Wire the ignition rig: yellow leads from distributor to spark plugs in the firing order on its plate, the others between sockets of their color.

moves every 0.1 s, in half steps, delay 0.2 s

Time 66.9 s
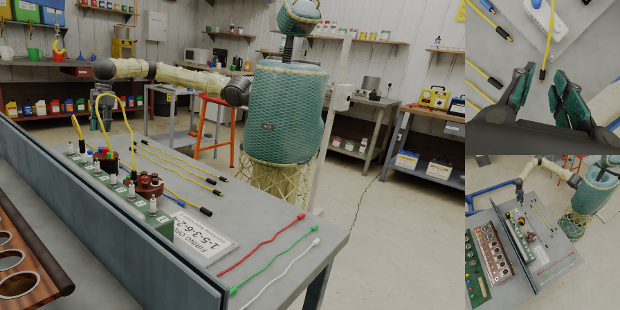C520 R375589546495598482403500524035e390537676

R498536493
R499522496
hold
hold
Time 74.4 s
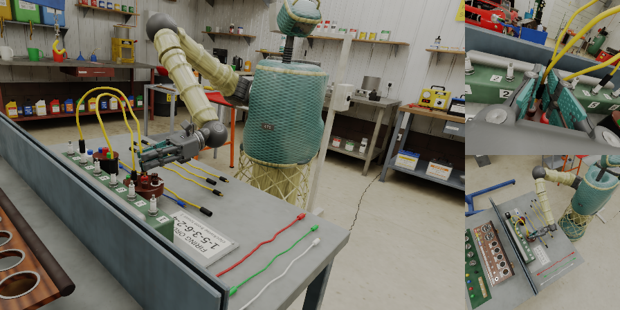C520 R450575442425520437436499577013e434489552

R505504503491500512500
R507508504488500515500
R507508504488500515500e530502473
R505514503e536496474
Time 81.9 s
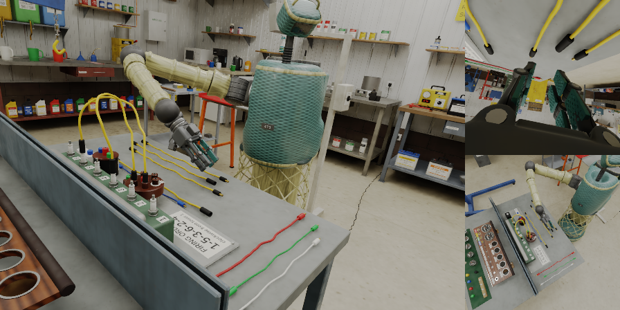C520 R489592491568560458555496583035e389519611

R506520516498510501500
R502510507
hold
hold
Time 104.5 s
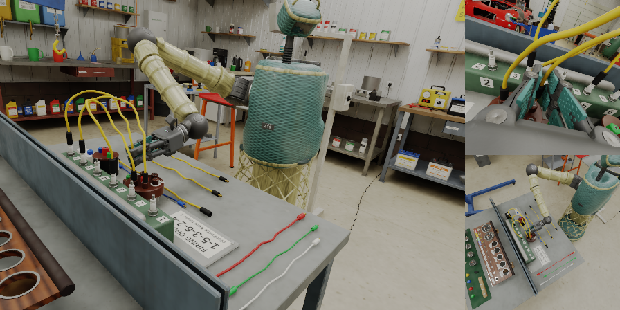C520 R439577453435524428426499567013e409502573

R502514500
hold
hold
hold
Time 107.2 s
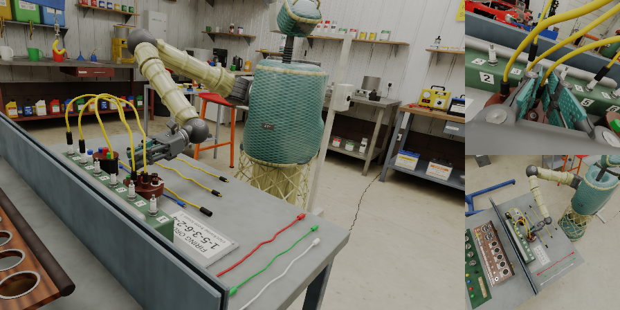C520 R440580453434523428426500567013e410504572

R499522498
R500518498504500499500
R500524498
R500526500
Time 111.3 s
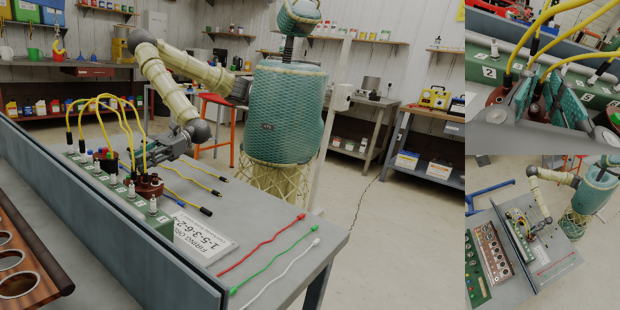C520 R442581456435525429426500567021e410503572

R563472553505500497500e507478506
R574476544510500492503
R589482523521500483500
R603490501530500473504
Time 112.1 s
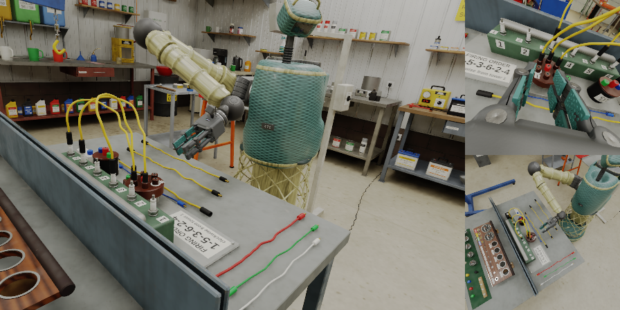C520 R475574469442552437426499567033e418493567

R626520466543498461500e549526428
R626524466539498462500e552538427
R624530468536498466500e556546426
R622532467533500469500e563550423
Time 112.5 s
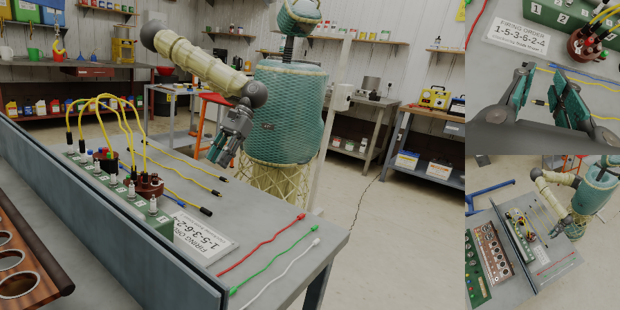C520 R501577461462583459426499567033e429496552

R622534467527500474500e569552425
R622536467522498479500e572554430
R618540468520498480500e575558432
R611542470519498482500e575556439
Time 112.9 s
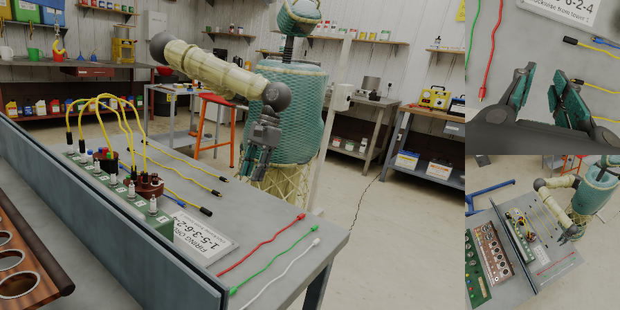C520 R528584454482597481425499567033e443506535

R598546473516498486500e569552449
R583550476511500488500e560554458
R565550481507500489500
R549546486504500493500
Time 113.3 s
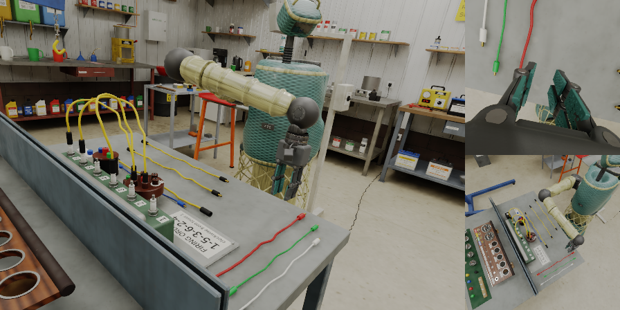C520 R551593448494600495424498565033e459517522

R531534491503500497500
R519522497
R509510498500500498500
hold
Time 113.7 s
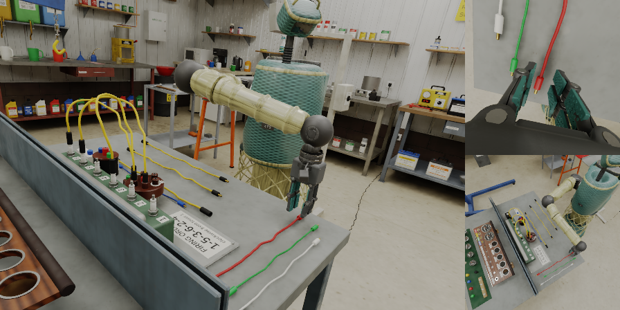C520 R562602445499600500424499565033e468525516

hold
hold
R497508503498500500496
R493516504498502500490e489512501
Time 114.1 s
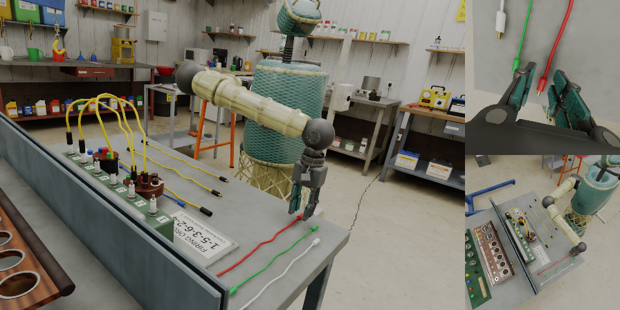C520 R563603444500600500424499565033e469526516

R493520502e492518500
R498522500
R500522500
R502518500
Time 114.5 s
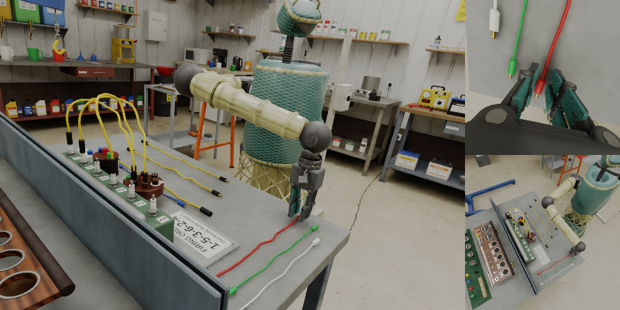C520 R562606445500600500425500566023e467528516

R500510500
R500506500500500500490
R500506500500500500477
hold
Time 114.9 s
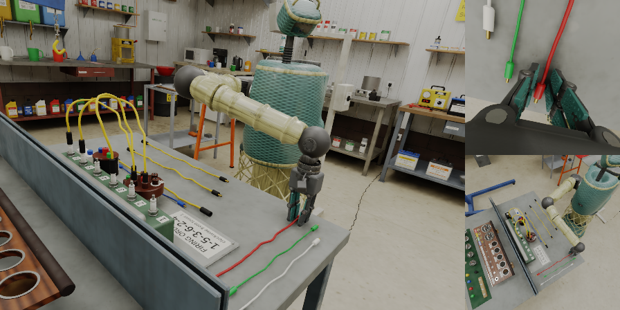C520 R562609445500600500425500566023e468529516

hold
hold
hold
R500494500
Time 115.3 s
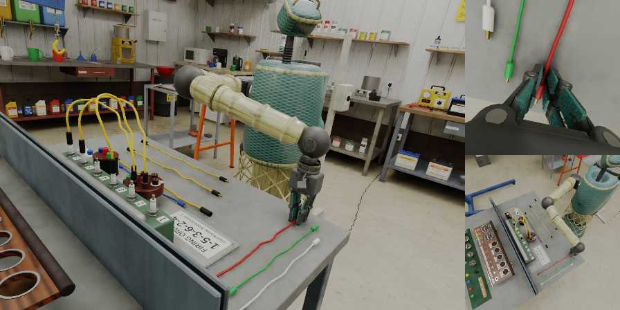C520 R562609445500600500425500566012e467529516

R500480500
R500462502e497484503
R500454502e497484503
R500468500
hold
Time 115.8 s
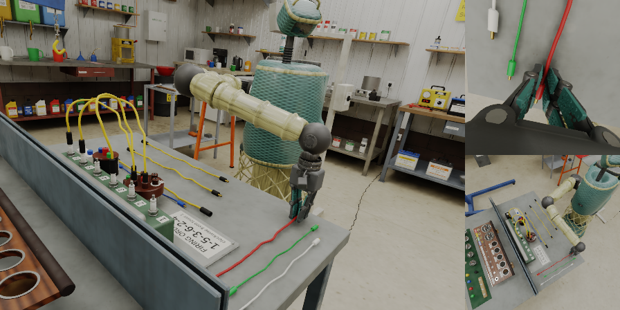C520 R562605445500600500425500566012e467527516

hold
hold
hold
R494488507503502505500
R485476517508504510500
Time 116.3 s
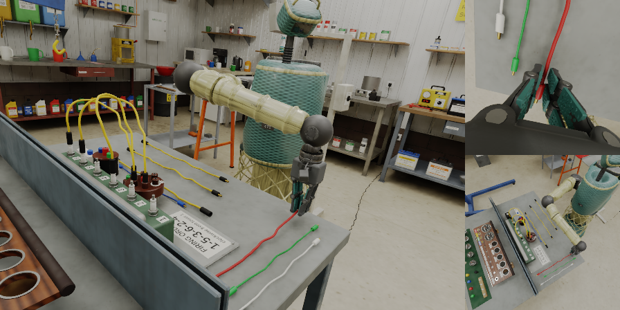C520 R562601445500600500425500566012e467525517

R474464530512504518500
R462458544515506522500e504462507
R445462560517508523500e486462515
R432472573519508523500e469462523
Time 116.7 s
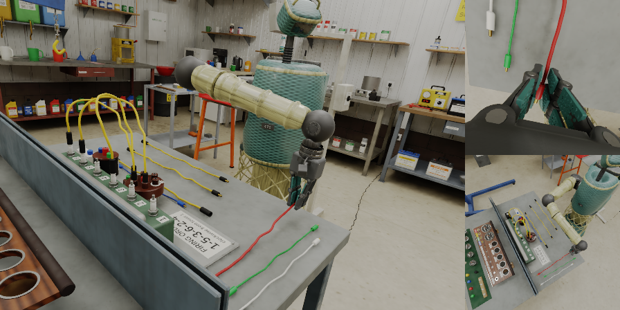C520 R559597449493600505427492567012e468520518

R420482585519508523500e458466528
R417490592517508523500e450470533
R414494596517508521500e445472536
R412494595519508521500e445474538
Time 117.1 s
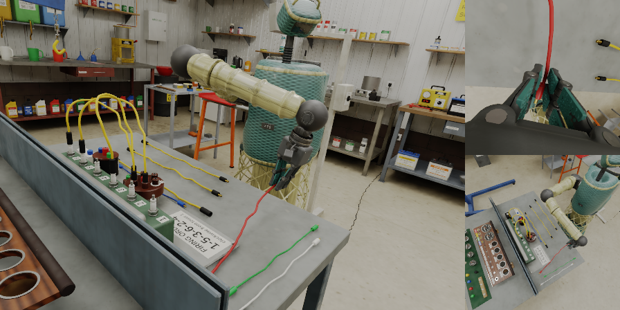C520 R545591464477596517434472569012e462512522

R412494595519506521500e447478538
R412492595518506519500e446478542
R412492593514506518500e443476547
R410490593510502519500e442476551
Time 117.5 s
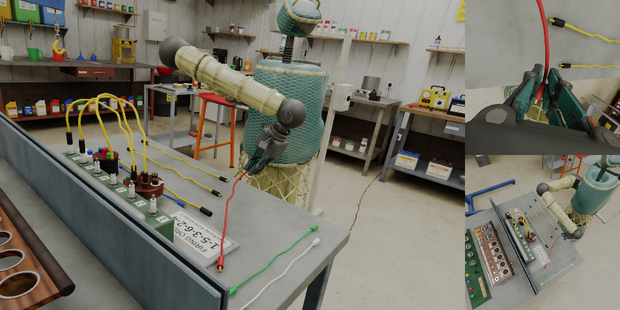C520 R526590485464588530443454568012e450507531

R409490590504498517500e437474560
R405488587498496516500e435470570
R406486585492494515500e435468578
R406484585490492516500e433470584
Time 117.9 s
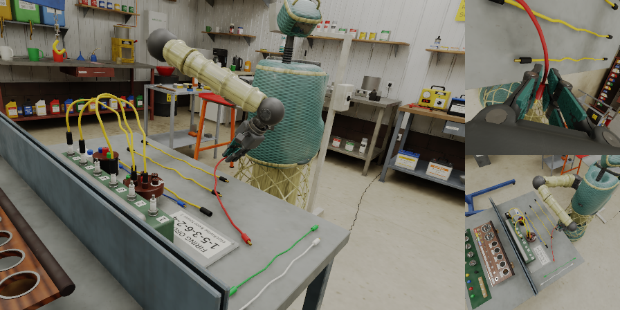C520 R507588505454581536450443565012e436501543

R406486585490492516500e432476590
R406486585488492515500e434480597
R406486583488492515500e434484603
R407484582488490515500e435492609
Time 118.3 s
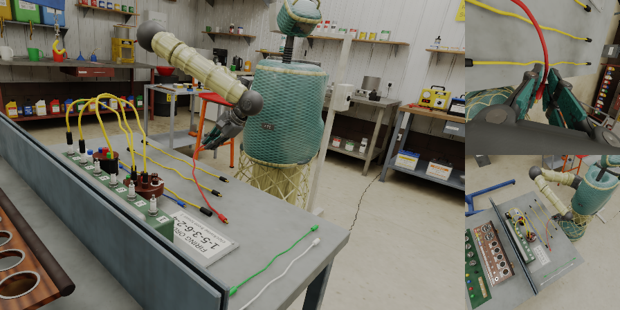C520 R486585524443578527453442567012e421495562

R407484571488490515500e438498612
R409484555486490515500e449496611
R413482517478488515500e476466601
R420478475471486515500e507430586
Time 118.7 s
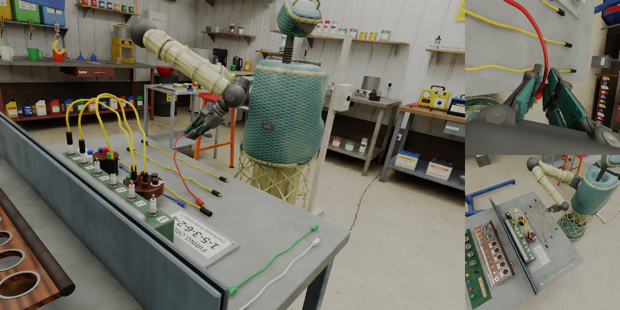C520 R466582541433573515454444569012e407493586

R425472438465484516500e536406563
R427470413461484515500e539420543
R428470401459484514500e513466530
R425472396457484516500e493506521
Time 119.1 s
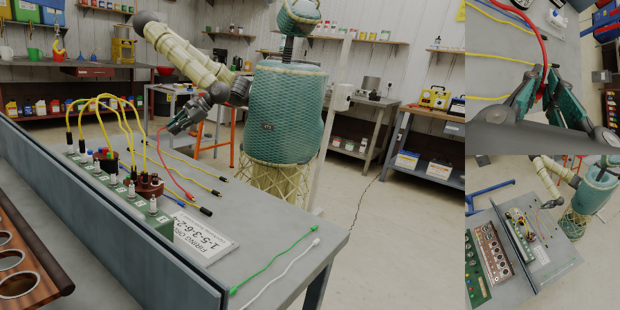C520 R448578537425566494453453575012e407481604

R425472396456486518500e482522512
R429472397456488518500e481526503
R429476406459490516500e483528496
R429484416461492515500e484530492
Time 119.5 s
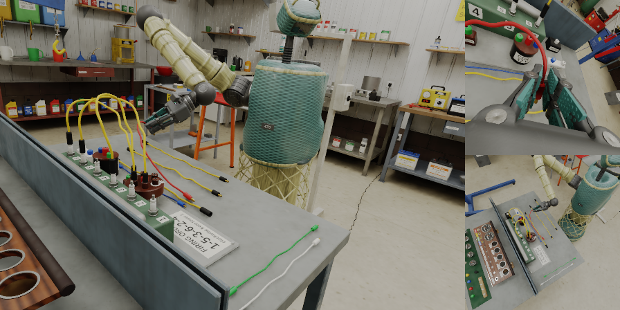C520 R432572516420552469450472582012e408478609

R431494431468494512500e482534491
R434502444473496510500
R439508456478498507500
R447510464480498505500
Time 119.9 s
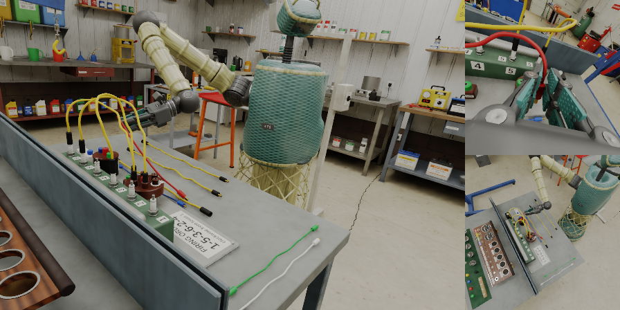C520 R416568498418532454448489585012e404484607

R463506474486498505500
R479504484491498504500
R492500492
R499500498
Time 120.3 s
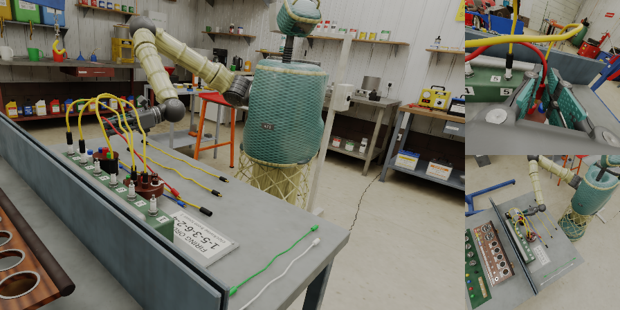C520 R405570490417522449447498585012e401490606

hold
hold
R504502501494502509500
R507506504489502520500
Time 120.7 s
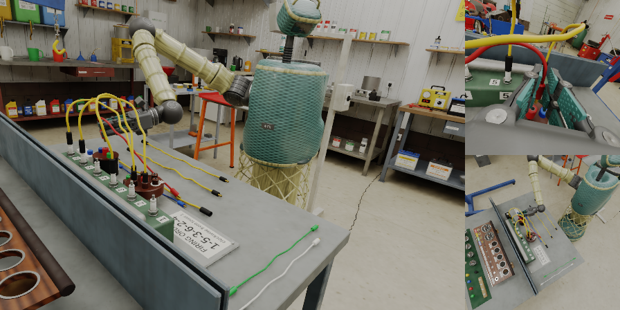C520 R403570489417520448447499585012e401491605

R509510504486500523500e519498451
R510508502486500521500e549460430
R508510502490500514500e560448429
R506514500e542466449
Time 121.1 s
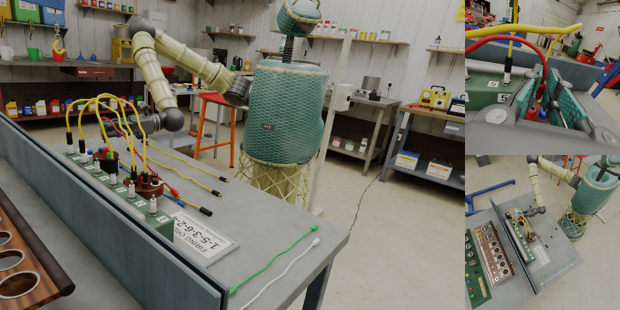C520 R404572490415507447447499585012e403491599

R501520502e525486465
R497522503e520492472
R500516500e514498479
hold
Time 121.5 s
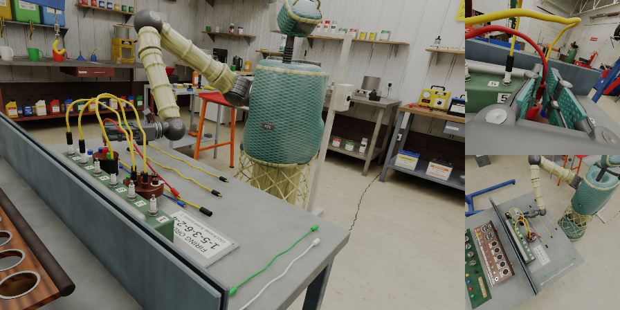C520 R405575491415500447447500585012e412484587

hold
hold
hold
R500504500
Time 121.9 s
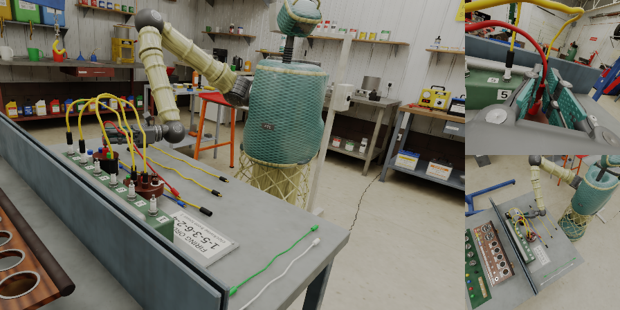C520 R405577490415500447447500585012e413483585

R502510499
R502514500
R500516500
R500516500502500499500
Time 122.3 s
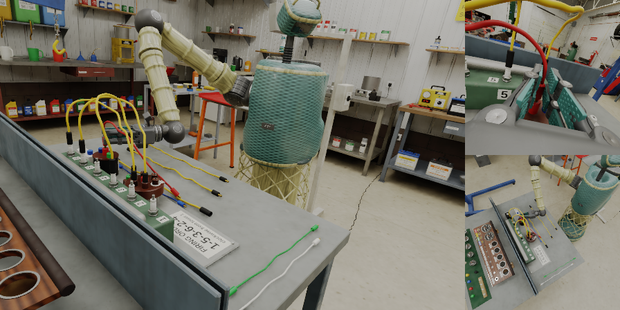C520 R405578491415500447447500585012e413484584

R499520498503500497500
R500522498
R500518498
R500520498503500497500
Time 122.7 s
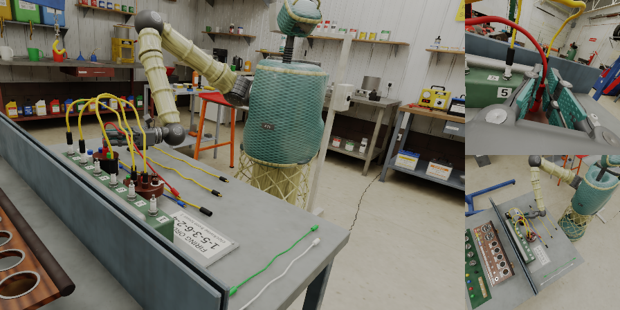C520 R405579491415499447447499585012e413485583

R500524498
hold
hold
R499498498
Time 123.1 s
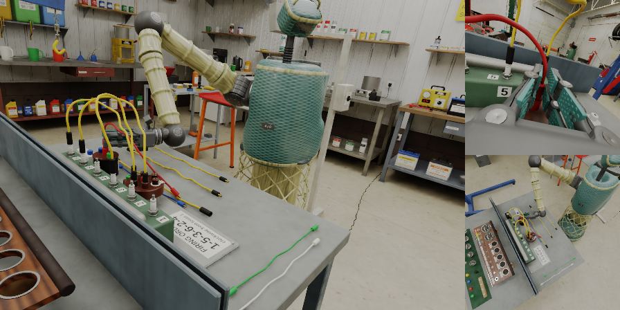C520 R406579491415498448448500585012e413486582

R499492498
R500492498
hold
hold
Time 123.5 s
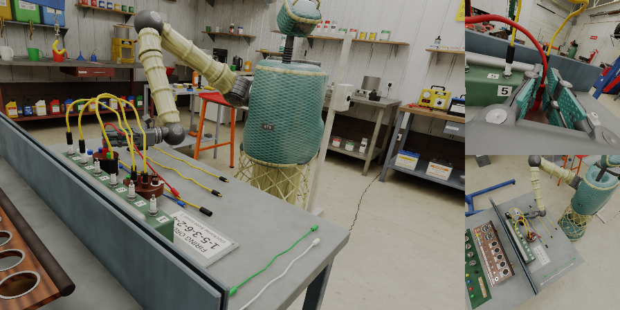C520 R405579490415501448448499585012e413484584

R502498500500500500500
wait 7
R502498500500500500510
R502498500500500500509
hold
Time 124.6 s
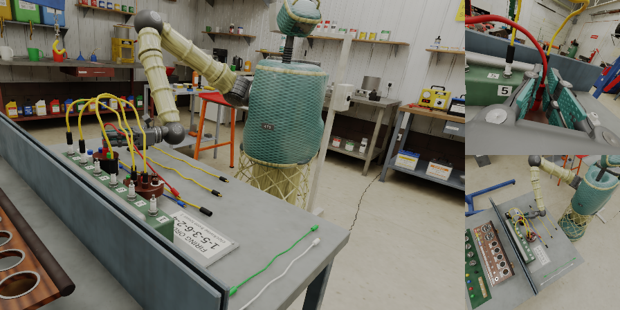C520 R405579490415502448448499585012e413484584

hold
hold
R500500500
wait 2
R507494504
R516490508
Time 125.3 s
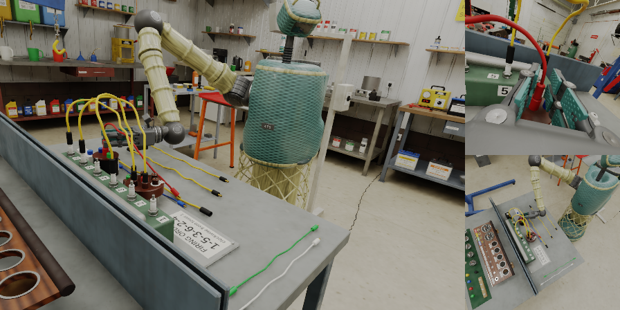C520 R405579490415502448448499585022e413484584

R529484516498500501500
R539482524
R552480532500500500500e521472497
R563474537502500499506e545450485
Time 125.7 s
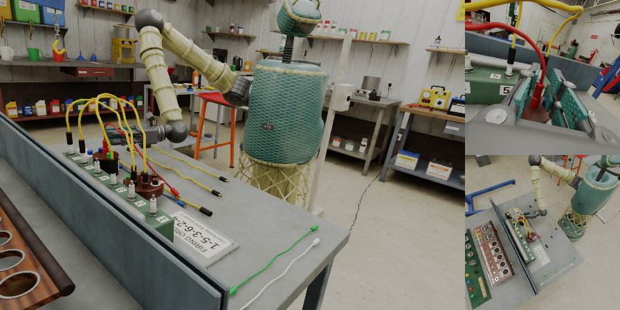C520 R409577492415501448448500585022e414483584

R573470531503500497500e547450485
R578470520504502491516
R576480493511504480500
R577488464518506470505
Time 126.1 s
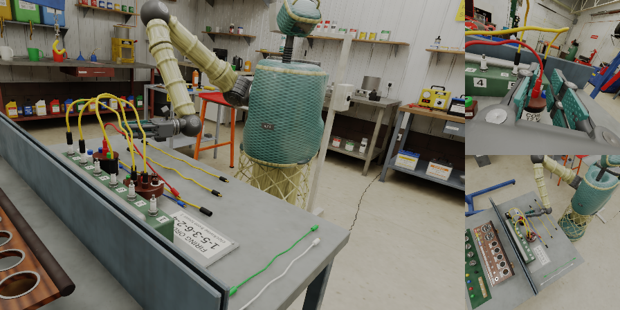C520 R422572499415503447447499585028e421474583

R580498436524506461500
R582508420526506455500
R580522415527504451500e508516467
R577534416527504449500e503530457
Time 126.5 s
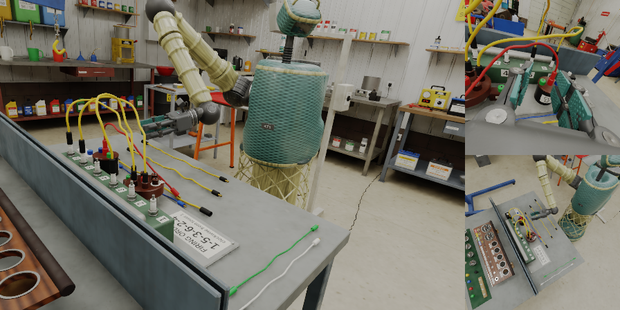C520 R439569493416527452450500587043e426470581

R569546423522504456500e505538450
R560552433517502465500e506542446
R547560446513500474500e508544446
R533564459506500483500e509542449
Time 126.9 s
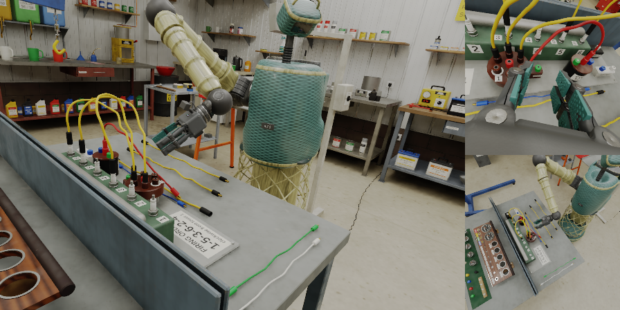C520 R455576475430562464455500589043e428475571

R526562470502500490500e508540454
R520552476501500494500e507534463
R513538483501500496500
R509524490
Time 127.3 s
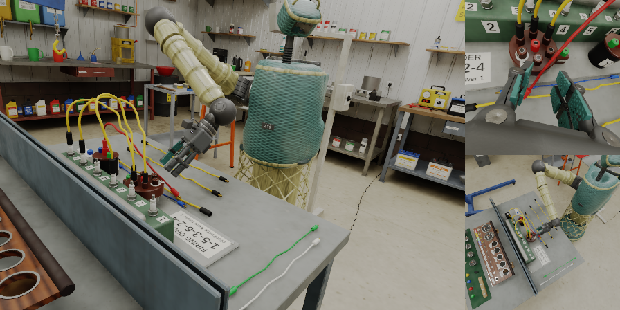C520 R463589465439573470456500590043e431483560

hold
R502502500
hold
hold
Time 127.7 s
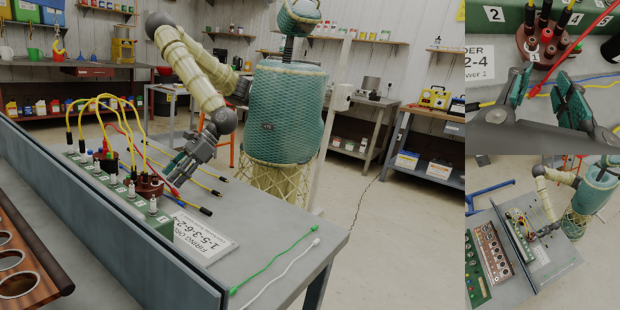C520 R465595463440574470456500590043e432487555

R499512498503490495500
R499524498507484489500
R496532499504488491500
R498532500e486522498
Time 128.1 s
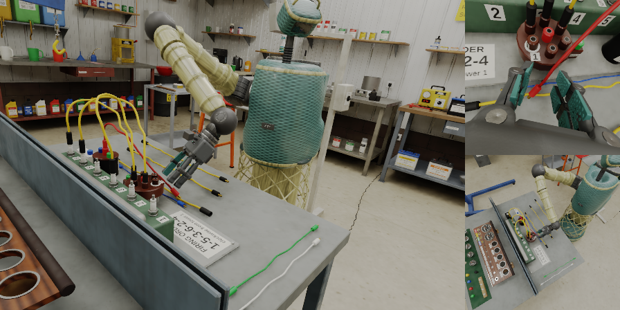C520 R465596463442575469453500588043e431487556

R502524500
R502514500
R500506500
R500502500
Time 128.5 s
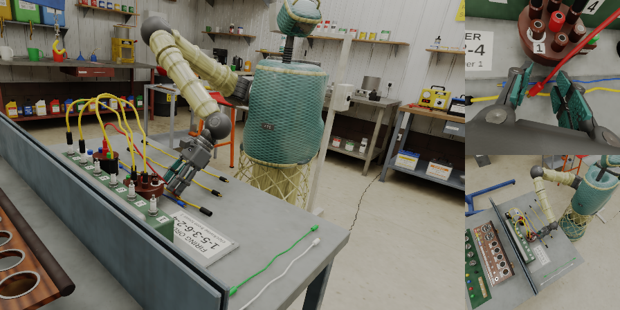C520 R465602463447578468448500586043e428492556

hold
R502500500502500500460
R502500500502500500460
R500500500500500500461
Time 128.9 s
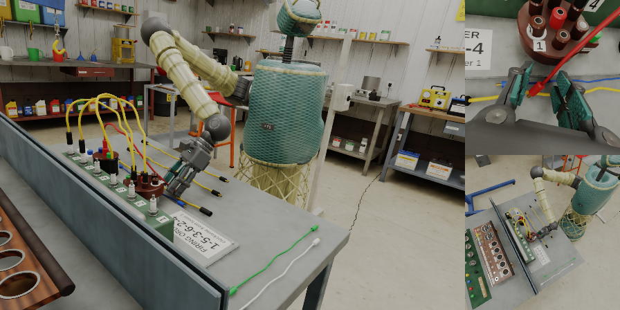C520 R465603463447578467448500586043e428492556

hold
hold
hold
hold
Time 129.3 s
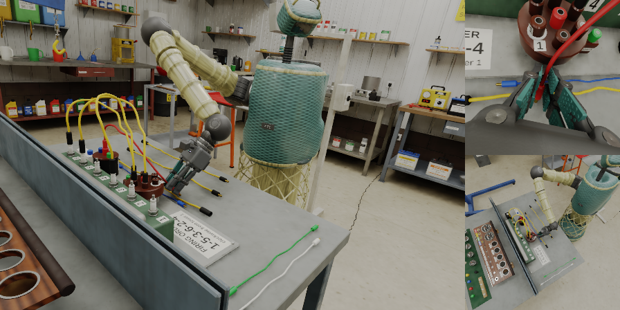C520 R465603463447578468449500586013e428492556

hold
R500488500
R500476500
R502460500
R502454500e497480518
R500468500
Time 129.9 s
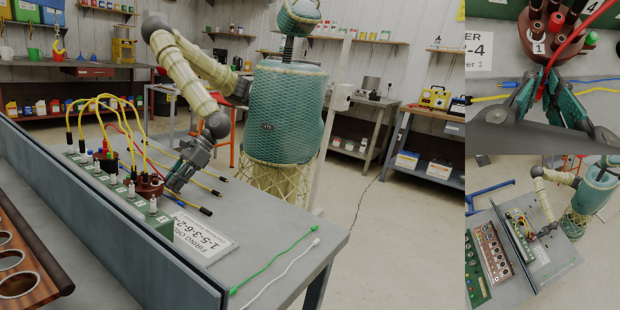C520 R465601463447578468448500586013e428490557

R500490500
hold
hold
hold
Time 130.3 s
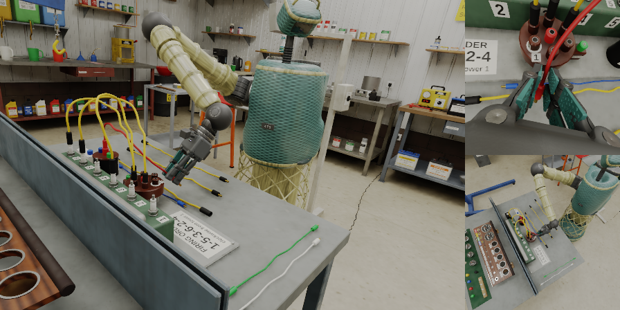C520 R465594463447578468448500586015e428488559

hold
R501486502498498501500
R503470505497496505500
R507452514493494513500
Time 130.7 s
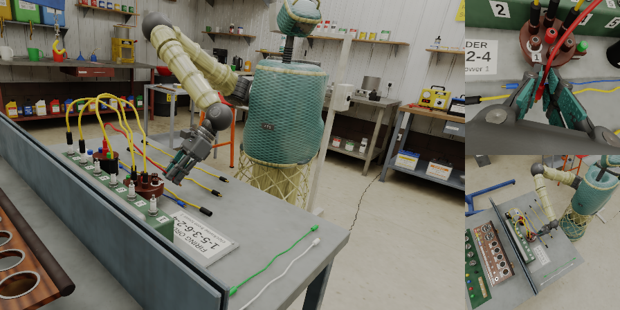C520 R465595463447578468449500586013e428488559

R509442523487490519500e511460523
R511436532480484528500e513454528
R506436534475480535500e520450528
R491444518467478539500e518462519
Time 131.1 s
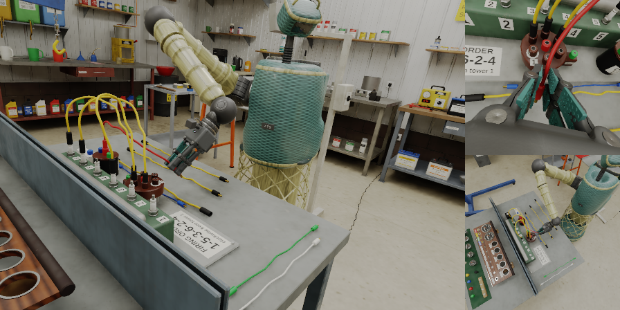C520 R466585465442571460444501583013e430481563

R476456496465476541500e510480509
R460476469469480533500
R450490452475484527500
R447500441481488518500
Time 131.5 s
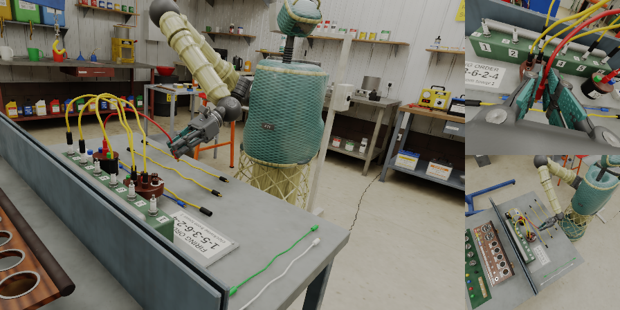C520 R464573469435542437431501572013e432473568

R451508442487492509500
R456510447495496505500
R462512455497498503500
R473508468
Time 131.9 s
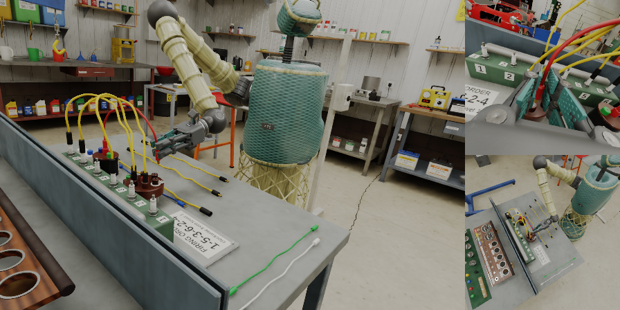C520 R454572458436523426424501565013e431477566

R482506481
R492502492500500500500
hold
hold
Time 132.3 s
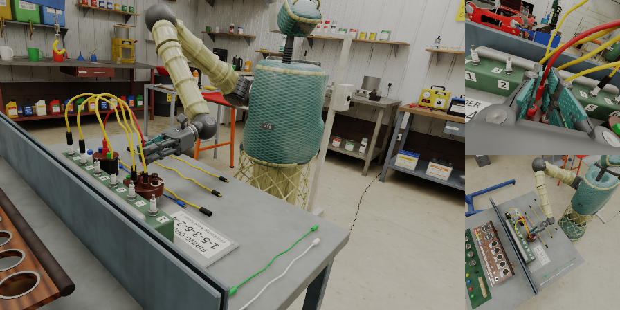C520 R447574451437521425424500565013e430480564

hold
R502504500495500505500
R505508503487500511500
R507508506484500513500
